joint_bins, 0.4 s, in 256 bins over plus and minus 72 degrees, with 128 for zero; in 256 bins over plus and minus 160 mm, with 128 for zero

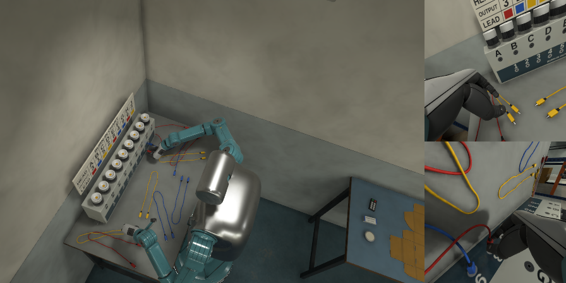R joints 46 59 -66 94 61 -24 -79, 549 -314 57, 77 -22 -59, 1 94 -34, 1, tips 14 34 124, 17 56 125, 7 45 63. L joints 6 29 -15 135 18 -82 47, 416 186 136, 9 -31 -95, -99 -15 -5, 12, tips 15 -28 124, 15 -66 125, 6 -44 74. Torso joints 349. Base. Camera 76 561 1726, 6 -55 -83, -94 -31 14

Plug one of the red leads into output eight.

128 128 128 128 128 128 128 0 128 128 128 128 128 128 128 128 128 128 128 128 128 128 128 128 32 128 128 128 128 128 128 128 128 128 128 128 128 128
